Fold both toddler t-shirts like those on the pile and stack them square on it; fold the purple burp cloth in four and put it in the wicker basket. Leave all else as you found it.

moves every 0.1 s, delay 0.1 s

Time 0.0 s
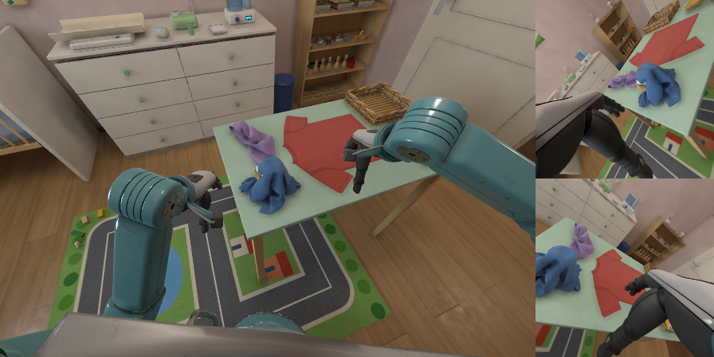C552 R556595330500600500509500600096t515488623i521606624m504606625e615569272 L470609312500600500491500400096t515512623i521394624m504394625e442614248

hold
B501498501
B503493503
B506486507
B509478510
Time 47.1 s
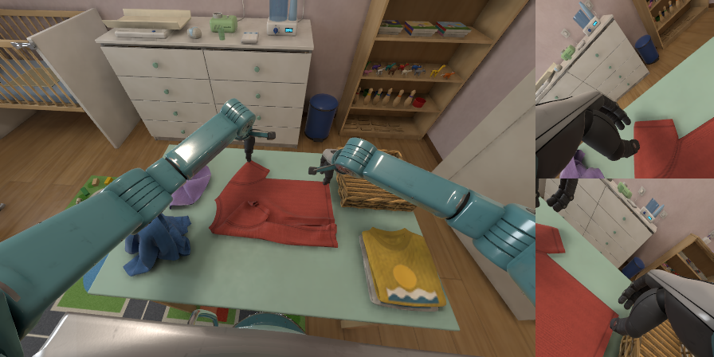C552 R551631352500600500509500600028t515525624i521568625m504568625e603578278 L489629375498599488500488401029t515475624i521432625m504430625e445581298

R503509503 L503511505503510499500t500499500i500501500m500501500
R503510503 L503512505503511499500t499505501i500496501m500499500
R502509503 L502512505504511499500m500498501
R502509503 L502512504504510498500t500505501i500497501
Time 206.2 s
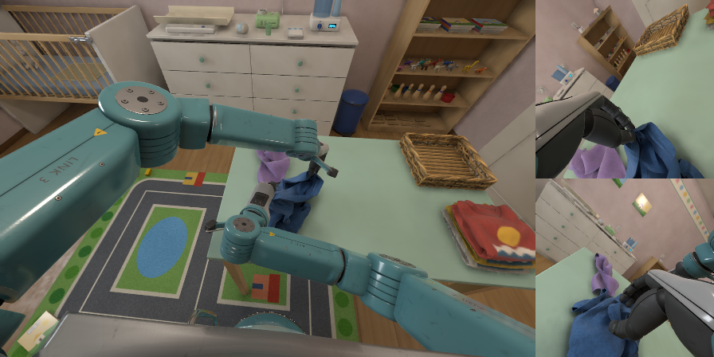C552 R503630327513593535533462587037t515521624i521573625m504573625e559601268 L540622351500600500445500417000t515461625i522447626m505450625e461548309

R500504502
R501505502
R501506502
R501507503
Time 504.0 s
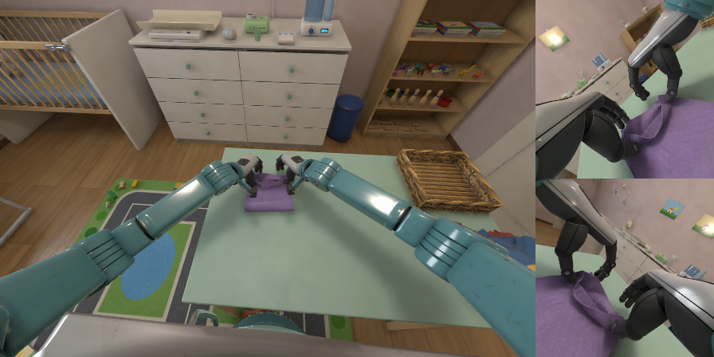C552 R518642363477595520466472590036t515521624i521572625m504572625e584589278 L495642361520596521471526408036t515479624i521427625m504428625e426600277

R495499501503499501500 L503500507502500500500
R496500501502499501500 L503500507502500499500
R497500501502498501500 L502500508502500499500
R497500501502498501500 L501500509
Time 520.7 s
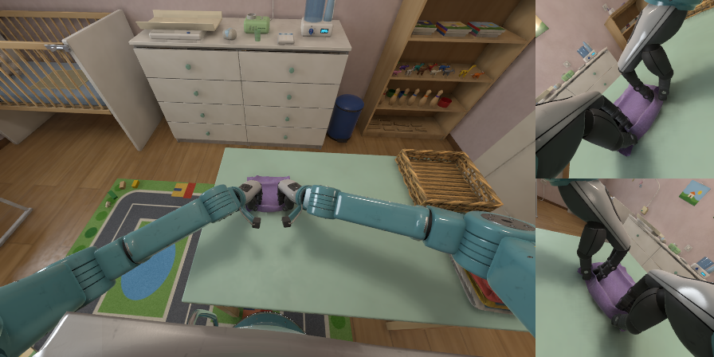C552 R517646336488599507464489592003t515532624i521549625m504552625e596583278 L495646335512599507467510406002t516465626i521446626m504450627e419602270

Ri499488495 Lt500494499i500503499m500503499
Lt500487496i500506497m500506498
Lt501480494i499510496m500508497
Lt502476492i499512495m500509496
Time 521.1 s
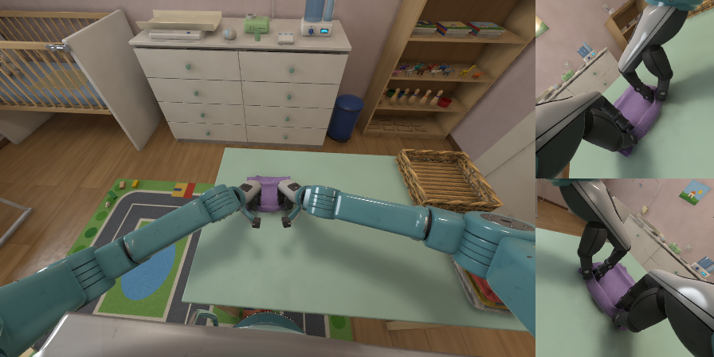C552 R517646336487599506464489593001t516534624i521550625m504551625e596583278 L495646335512599507467510406000t515466625i521450625m504451626e419602270

Lt502476491
Lt502475491i498512495m501509496
Lm502508496
Li498513494
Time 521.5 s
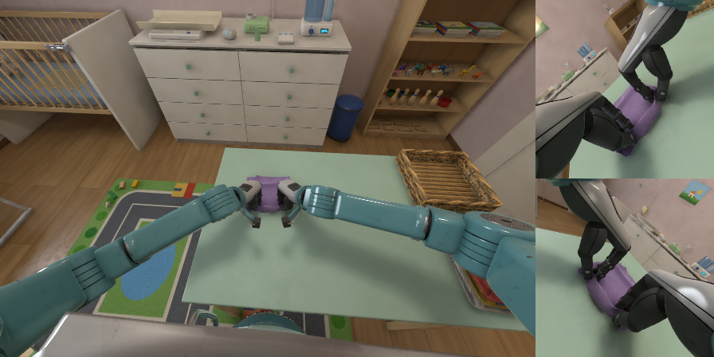C552 R517646336487599506464489593001t516534624i521550625m504551625e596583278 L495646335512599507467510406000t515464625i521449626m503452626e419602270

hold
R502501501 L499502500
R502500501501501500500 L499500500501500500500
R502498501502501500500 L499498501502500499500
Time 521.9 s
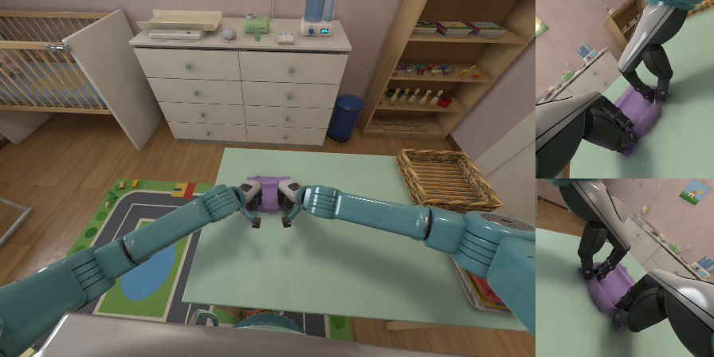C552 R517646336487599506464489593001t516535624i521550626m504551624e596583278 L495646335511599507467510406000t516464625i523449626m504452626e419602270

R502495501503500501500t501520493i498487494 L499495501502499499500
R502492501504500501500 L499492501503499499500
R502490502504501501500 L499490501504500499500
R502489503504501501500m501495498 L497489502504500499500
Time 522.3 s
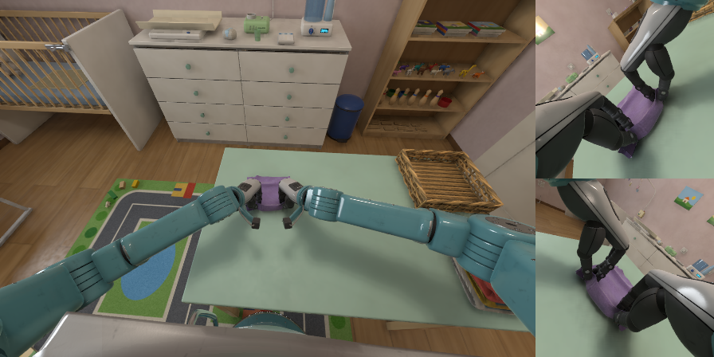C552 R517643336486598511464485592000t515535624i518551625m504551624e597583277 L495643335513599511467514407000t517463625i523449626m504452626e418602269

R502489503503500501500 L497488503504499499500
R503489503503500501500 L498489503504499499500
R503489504504501501500 L498489503503500499500e495497502
R503489505504501501500 L498489504503500499500e494496503
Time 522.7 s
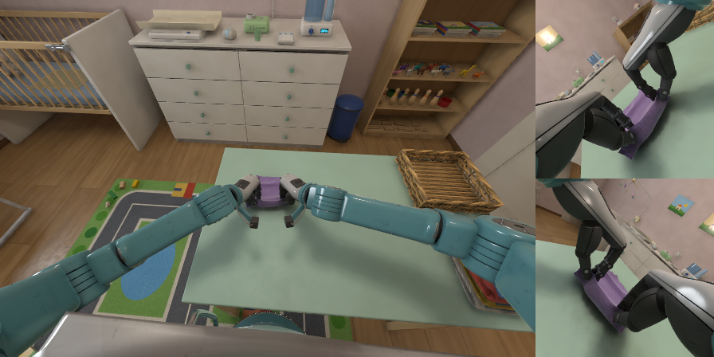C552 R518639337484597516465480591000t515535624i518551625m504550624e599583276 L495638336515598516468520407000t517463625i523449626m504452626e417602268

R502489505503500501500 L498490505503500499500
R502490505503500501500 L498490505503500499500
R503491505503501501500 L498490505503500499500
R503493505 L498492504503500499500
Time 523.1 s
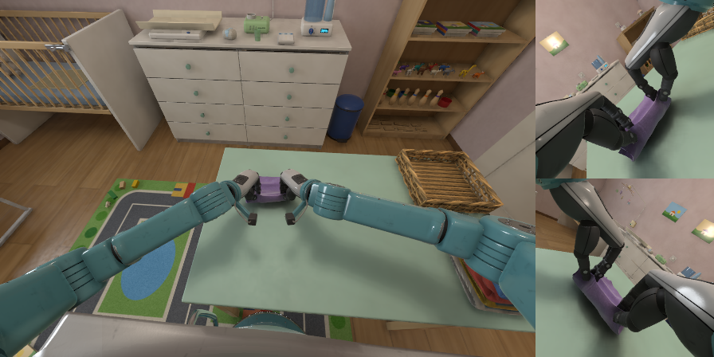C552 R518634339482596520466475591000t515536624i518551625m504550624e600583276 L494634338517596520469525408000t517463625i523448626m504452626e416601269

R503495504502500500500 L498495503
R502496503 L498497503501499500500
R502498502
hold
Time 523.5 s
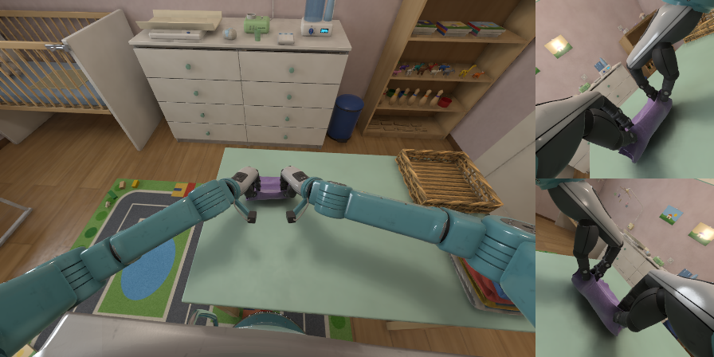C552 R518632340482596522466473590000t515536624i518551625m504550624e600582276 L494632340517596523470527409000t517463625i523448626m504452626e415600269

hold
R502498502 L499498501
R502496503 L500496502
R501493505501501500500 L500493504501500500500
R500491506e501494504 L500491506502500500500
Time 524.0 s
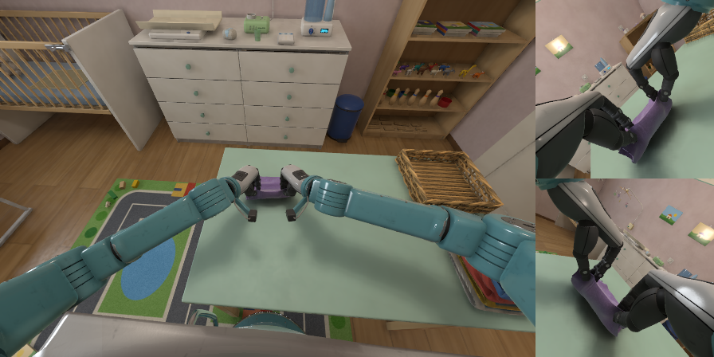C552 R518631341482596522466472590000t515536624i518551625m504550624e600582276 L495631340517596523470527409000t517463625i523448626m504452626e416600269

R500489507502500501500e501493505 L500489507502500499500
R500488508502500501500 L501487508502500499500
R500488509502500500500 L501487508
R499488509502500500500 L501488508501500500500
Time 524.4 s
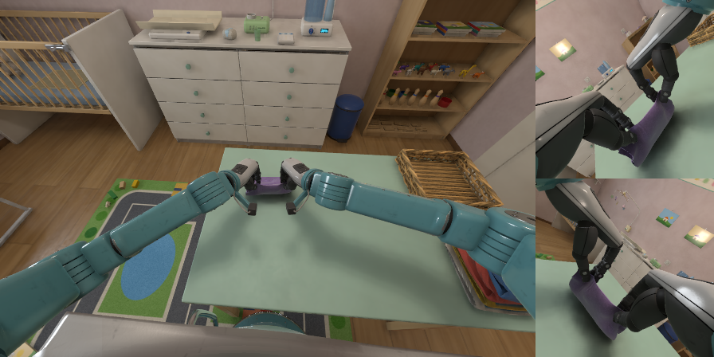C552 R518626344481595525467470590000t515536624i518551625m504550624e600580278 L495626343518595525470530409000t517463625i523449626m504452626e416599271

R499488509 L501488509502500499500
R500488509501501501500 L500489510
R500489509501501501500 L500489510
R500490510501500501500 L500489510501501500500
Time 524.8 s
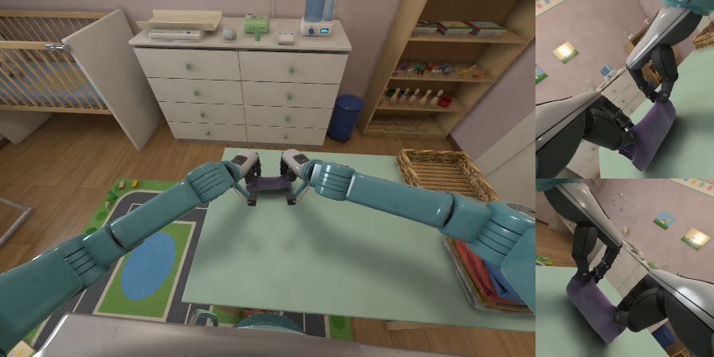C552 R517622348481594527468468589000t515536624i517551625m504550624e600577280 L495621347519594527470532410000t517463625i523449626m504452626e417598274

R500489510502500500500 L500489509502501500500
R500489509 L499489510
R500489508501501501500 L500489509501500499500
R501489509 L501489509
